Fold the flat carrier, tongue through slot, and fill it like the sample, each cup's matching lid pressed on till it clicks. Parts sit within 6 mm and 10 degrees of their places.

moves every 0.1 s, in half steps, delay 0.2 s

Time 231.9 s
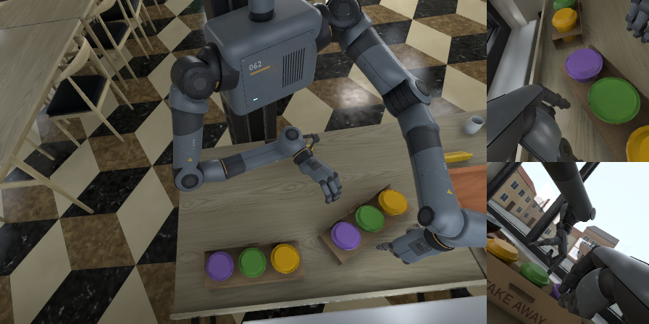C557 R547682341534577445540436435004t517536623i524557625m506556625r487557621e435664355 L591688308523590537579461546069t517512622i529398625m506456575r487460567e598630387

R468454495t500494500i501507500m500507500r499507500e473484492 L533422536
R468460492t500498500i500503500m500503500r500503500 L543432546e547478538
R472470490500502500500t500493501i501508500m500508500r499507500 L550448558
R473476489t500498500i500502500m500502500r500502500 L555458564
R477484491t500493500i501506500m500507500r499507500 L554472567
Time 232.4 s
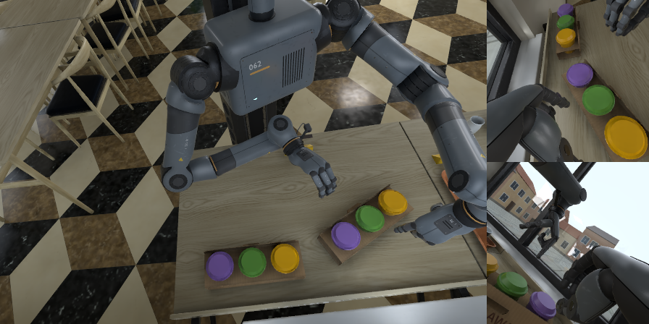C557 R540670340534577445540436435017t516530623i525564625m506563624r486564621e429660354 L598669315523590537579461546070t517512622i529396624m506456575r487460567e607626393

R483488492t500498500i500501500m500501500r500501500 L552482564
R488494493t500493500i501506500m500506500r499506500 L542492552
R491498494t500490500i501510500m500510500r499510500 L531496535
Rt500485500i501515500m500515500r499513500 L516500516502500499500
Rt500482500i502517500m500517500r499515500 L503500505
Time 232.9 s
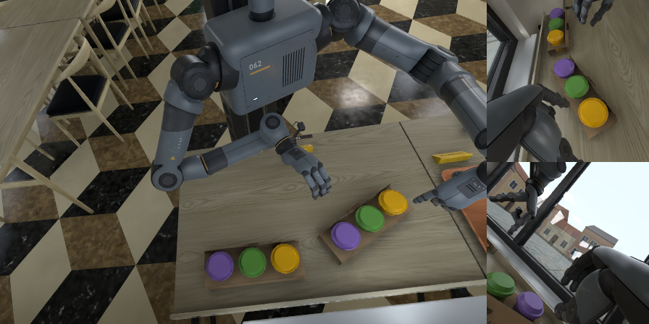C557 R534666338533577445540436435029t516524624i526569625m506569625r485569621e423657353 L612662331523590537579461546070t517512622i529396624m506456575r487460567e618625409

Rt500481500i502518500m500518500r498517500
Rt501482500i502516500m500518500r498517499
Rt501482498i501513500m500518500r498519499
Ri501508499
Ri501507498r499508500
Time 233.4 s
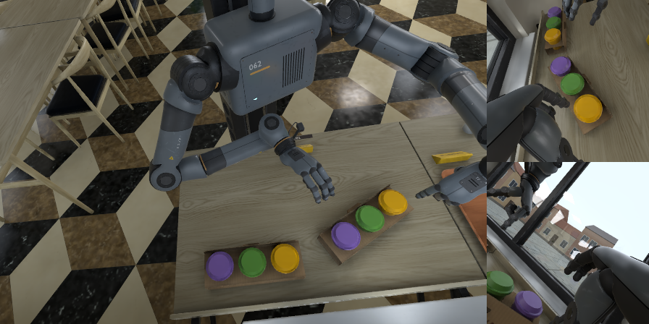C557 R534666337533577445540436435080t516499624i528595625m506595625r483594621e423657353 L613662334523590538579460546070t517512622i529396624m506456575r487460567e618625410

hold
hold
hold
hold
hold
